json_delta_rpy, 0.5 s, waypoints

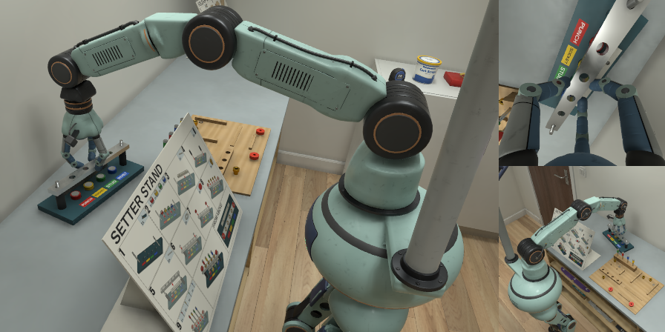R 672 -53 83, -3 0 -100, 96 -27 -3, 31, tips 0 -28 147, 17 11 146, -19 12 145. Base. Camera 172 728 688, 10 -83 -56, -98 -18 10

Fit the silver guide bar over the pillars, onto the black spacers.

{"arm": {"position": {"x": -0.2, "y": 0.0, "z": 0.6}, "grip": 0.27, "thumb": {"thumb_x": 0.0, "thumb_y": -4.3, "thumb_z": 0.1}, "index": {"index_x": 3.8, "index_y": 2.2, "index_z": -0.1}, "middle": {"middle_x": -3.9, "middle_y": 2.1, "middle_z": -0.3}}, "base": {"forward": 0.6, "left": -0.1, "turn_left": 0.0}}
